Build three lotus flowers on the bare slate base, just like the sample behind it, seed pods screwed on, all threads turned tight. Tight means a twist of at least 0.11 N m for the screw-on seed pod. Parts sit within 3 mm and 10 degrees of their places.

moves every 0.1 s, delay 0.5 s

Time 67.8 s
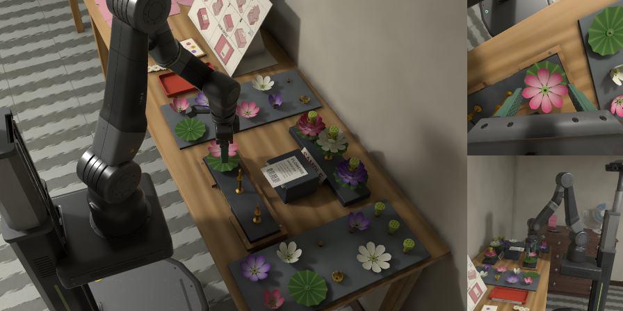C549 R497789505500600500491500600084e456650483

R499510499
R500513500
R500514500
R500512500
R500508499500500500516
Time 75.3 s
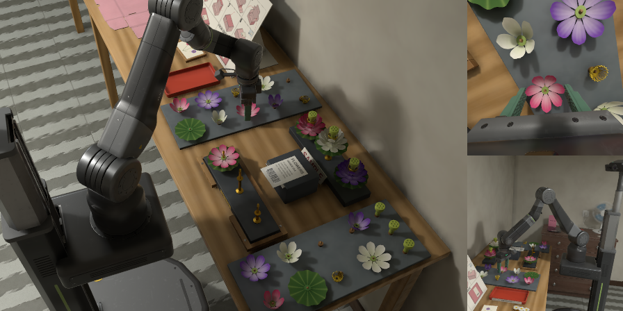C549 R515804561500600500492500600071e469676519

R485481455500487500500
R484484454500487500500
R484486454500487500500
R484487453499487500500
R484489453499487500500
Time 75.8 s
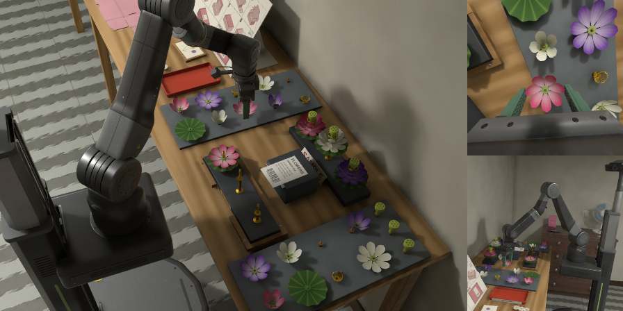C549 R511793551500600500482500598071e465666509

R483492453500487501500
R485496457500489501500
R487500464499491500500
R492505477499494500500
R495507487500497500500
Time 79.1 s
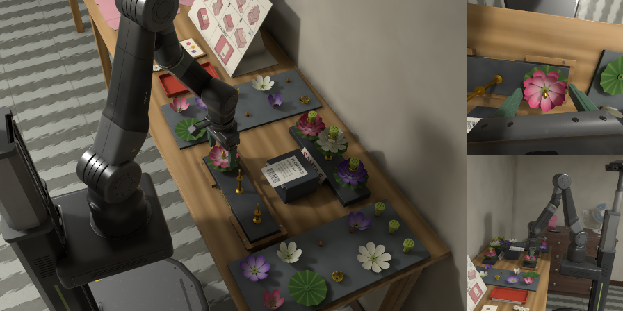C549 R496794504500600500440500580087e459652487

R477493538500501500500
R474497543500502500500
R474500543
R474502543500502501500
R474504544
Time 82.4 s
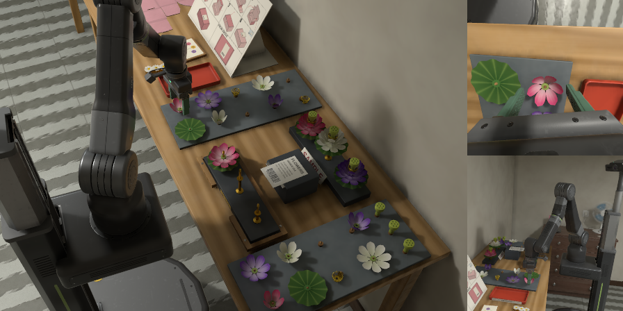C549 R460802565500600500448500585078e437666520

hold
hold
hold
hold
hold
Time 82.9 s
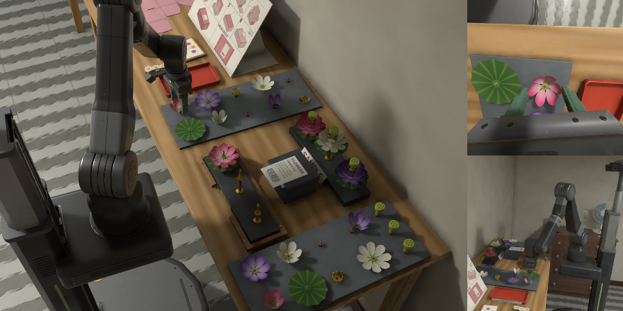C549 R460802565500600500448500585061e437666519

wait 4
R500492499
R501484497
R507479488500499500500
R513479477500498500500
R519480468500498500500
R523481462500497500500
R525483459500497500500
R525485459500497500500
R525487459499497500500
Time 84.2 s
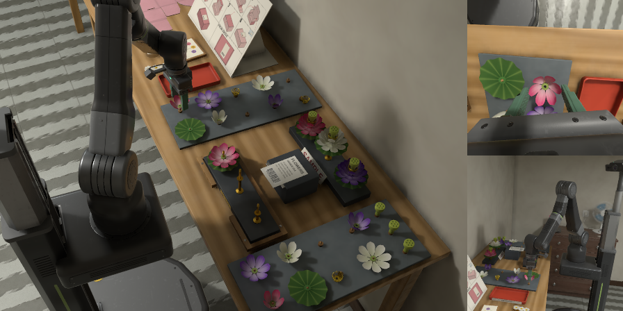C549 R461796563500600500447500585060e437662515

R525489458499497500500
R525490457500497499500
R525491457500497499500
R526492457499497500500
R526494458499497500500
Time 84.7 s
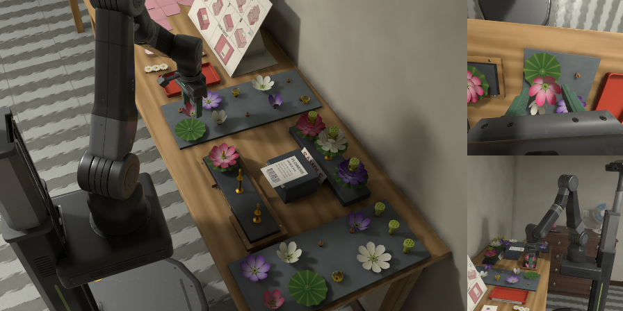C549 R474787543500600501443499582060e442653498

R523498461
R519502467499498499500
R513505478
R507507488
R503505495
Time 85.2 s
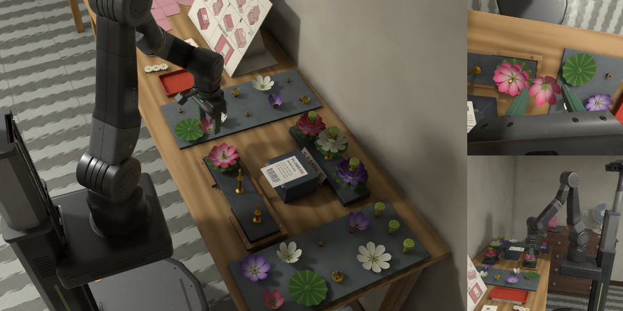C549 R488781520499600501438499578060e447648484

hold
hold
R500503500
R500506500
R500506499
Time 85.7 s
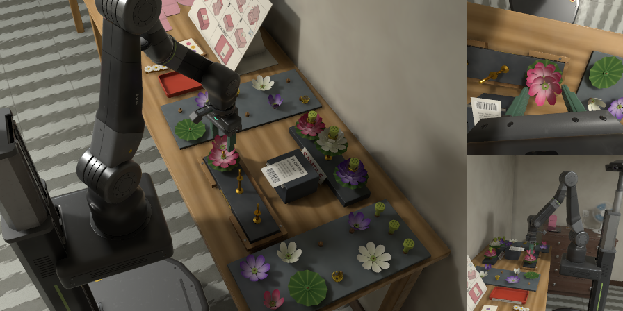C549 R497783506500600500436500577060e451648479

R500505499
hold
hold
R499500499
hold
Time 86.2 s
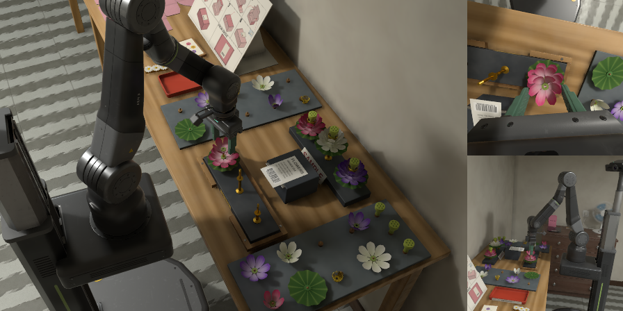C549 R497785505500600500436500577060e453649481

hold
R500505500
R500510500
R500511500
R500509499501499500515
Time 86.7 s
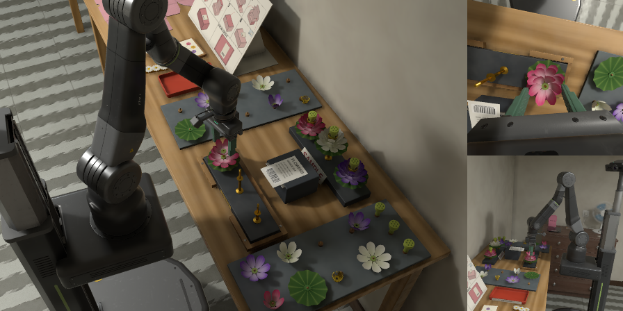C549 R497786505500600500436500577060e454649482

R499506499
R499502499500500500500
hold
R500499500
hold
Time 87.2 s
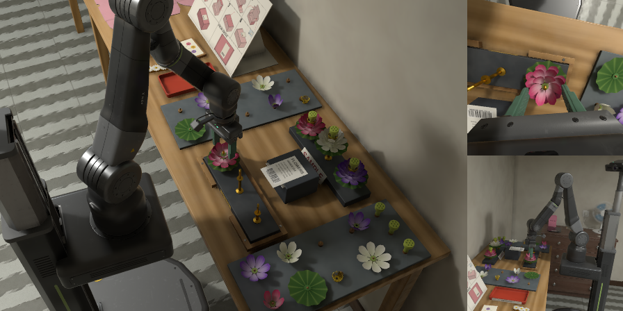C549 R497790505500600500436500576060e456651484

hold
hold
R500491499
R501481497
R503473486500501500500
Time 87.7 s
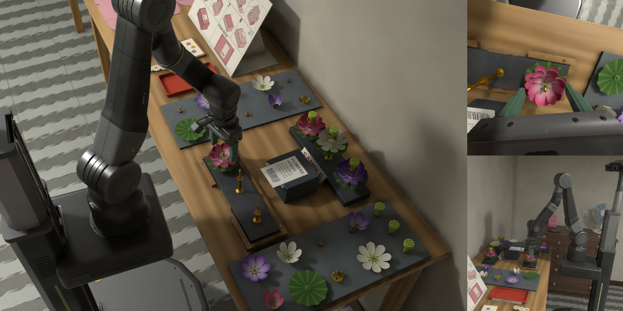C549 R497791505500600500435500576075e457651485

R506470473500502500488
R509476461500503500500
R511485454500503500500
R512492451499503500500
R513495451499503500500
R513499450499503500500
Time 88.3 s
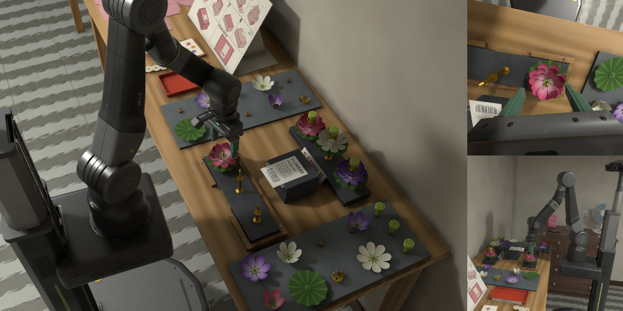C549 R498784503500600500436500577075e453648479

R513501450
R513503450499502500500
R513505450499503500500
R513506450499503499500
R513507450499503499500
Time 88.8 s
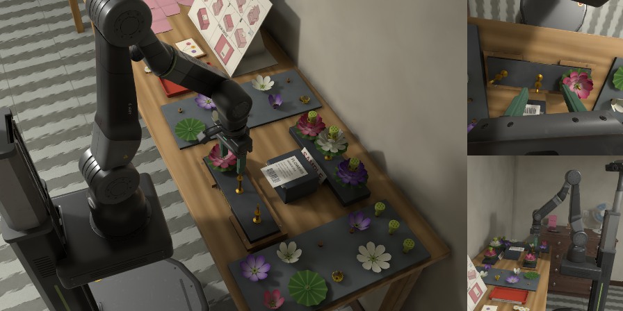C549 R504776479500600501440499580063e449645465

R513508450499503500500
R513509450499503500500
R513510451499503500500
R513511451
R513512451499502500500
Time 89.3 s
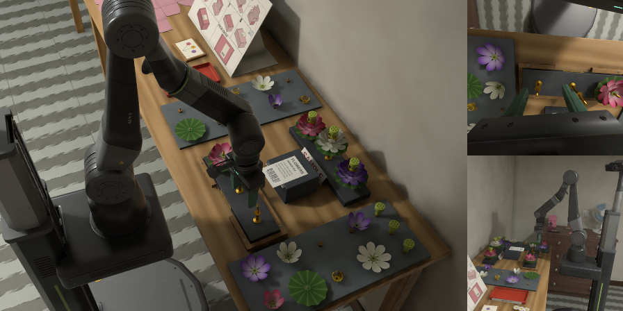C549 R511777455500600501444499583063e455646458

R513513452499503500500
R512514452499503500500
R512515453499503500500
R511516458
R509516466499502499500
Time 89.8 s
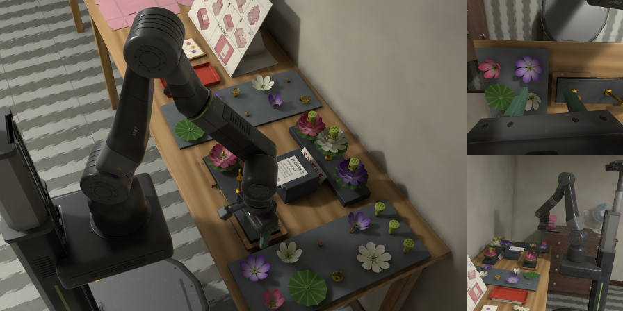C549 R519783425500600501448499586063e468650447

R505514477
R502511488
R501506495
hold
hold
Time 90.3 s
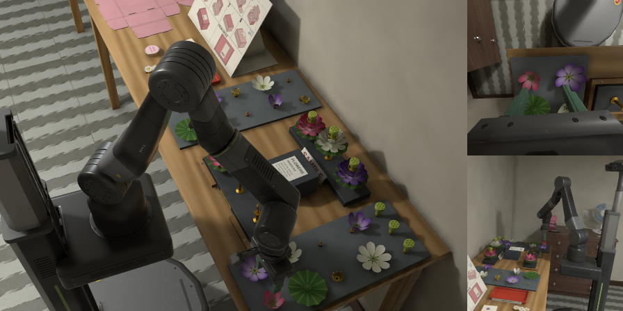C549 R526790400499600501453499588063e481658433

hold
hold
hold
R499499502
hold
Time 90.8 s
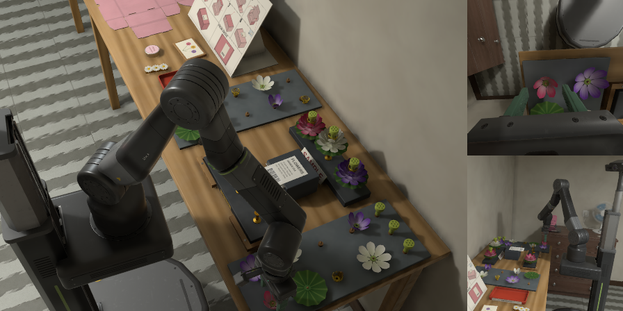C549 R528795393500600500454500589063e486662428

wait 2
R498506501
R498512501
R499512500
R499509500500501500500
hold
R499501501
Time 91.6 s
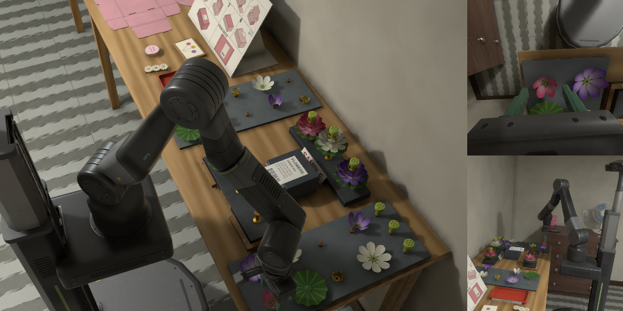C549 R528795393500600500454500589063e485662428

hold
hold
R499499501500500500483
hold
hold
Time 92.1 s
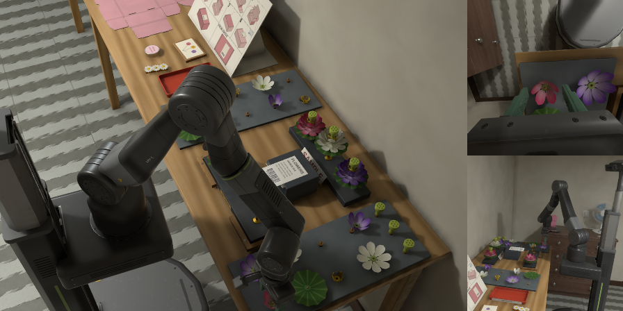C549 R527801393500600500455500589063e489665427

hold
hold
hold
hold
hold
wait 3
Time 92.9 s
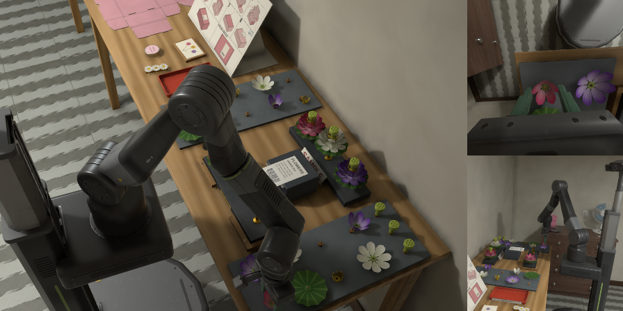C549 R527801393500600500455500589048e489665427

R499499500500500500497
R499499500500500500496
R499500501500500500509
hold
hold
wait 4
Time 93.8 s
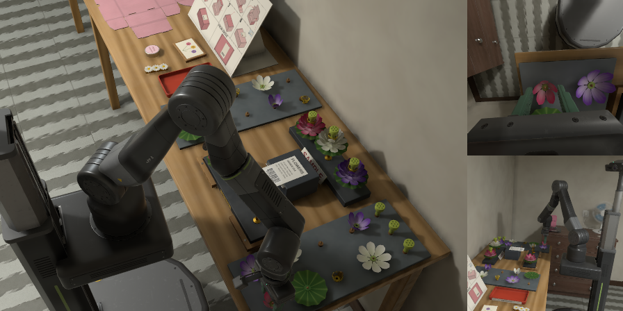C549 R527801393500600500455499589045e489665427

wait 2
R499491501
R498482504
R495475515500502500500
R492473528500504500500
R489474539500505500500
R487477545500506500500
R486480548500506500500
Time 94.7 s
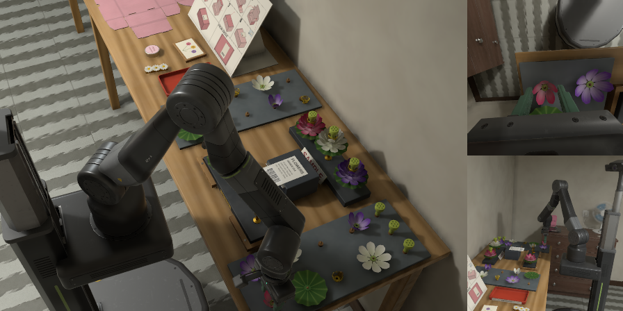C549 R527798393500600500455499589046e488664427

R486482548500506500500
R486483549500506500500
R486485550501506500500
R486486550501506500500
R486487549501506500500
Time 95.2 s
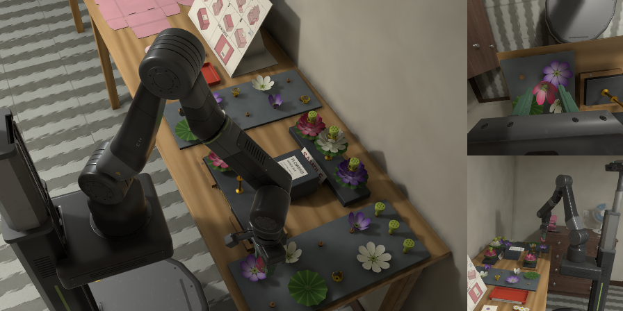C549 R522785412500600500462500593046e475654439

R486489550501506500500
R486490551501506500500
R486491551501506500500
R486492551501506501500
R487494551501506501500
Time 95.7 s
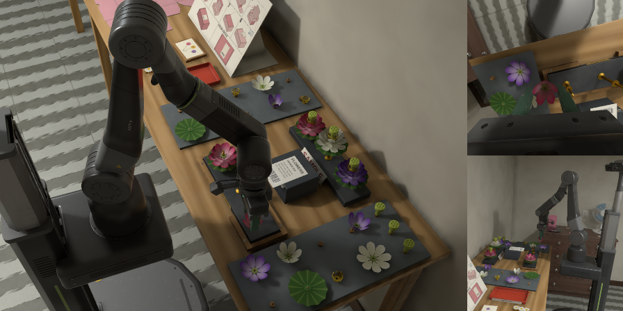C549 R514777438500600500473500596046e459646452

R487495551501506500500
R486498551501506500500
R486500551501506500500
R487504551501506500500
R487509550501506500500
